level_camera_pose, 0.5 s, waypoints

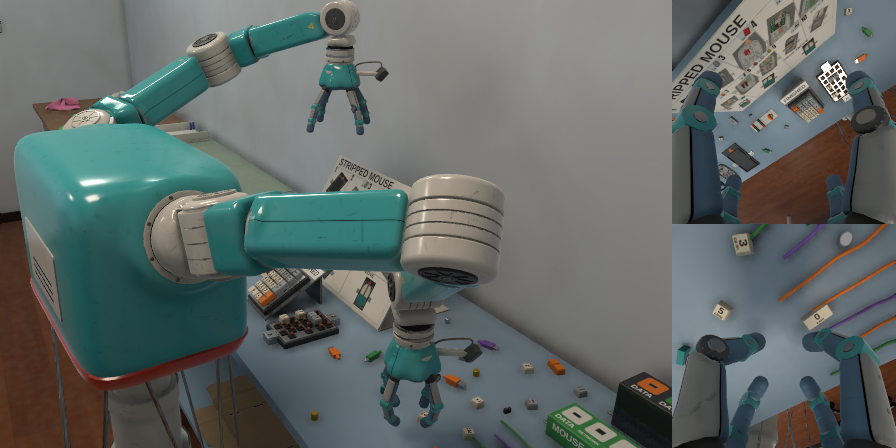R 118 623 802, 1 100 0, -76 1 -65, 48, tips 0 -31 123, 31 0 123, 0 31 123, -31 0 123. L 9 296 1336, 0 100 0, 58 0 -82, 126, tips 0 73 123, 73 0 123, 0 -73 123, -73 0 123. Base. Camera 702, 0 37 93, 100 -1 0
R530656451501600500424501435048t500500500i500500500m500500500r500500500 L502574584500600500558500418126t500500500i500500500m500500500r500500500 B500500500

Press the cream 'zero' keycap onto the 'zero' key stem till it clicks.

R532656439501600500425500433049i501500500 L502574584500600500557500418126
